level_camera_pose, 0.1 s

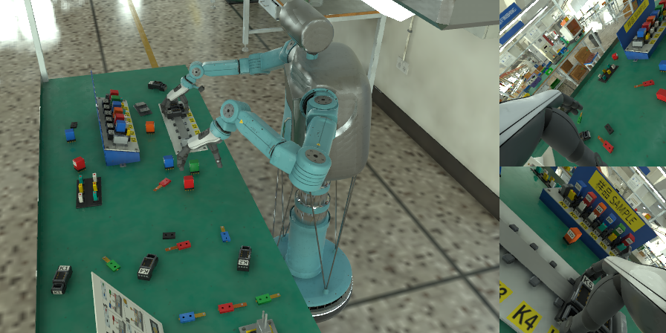R -302 1175 2014, -1 100 2, -95 0 -30, 82, tips 15 -2 124, 21 95 126, 4 96 125. L -124 919 1260, 0 100 0, 100 0 6, 96, tips 15 11 123, 21 -105 124, 4 -105 125. Base. Camera 1993, 2 59 81, 100 -3 0
R424794754499600502405500470082t500500500i500500500m500500500 L469730565500600500600500506096t500500500i500500500m500500500 B500500500

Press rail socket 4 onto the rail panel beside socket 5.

R425794754500600502405500470081t500499500i500501500m500501500 Lt499501500i500500501
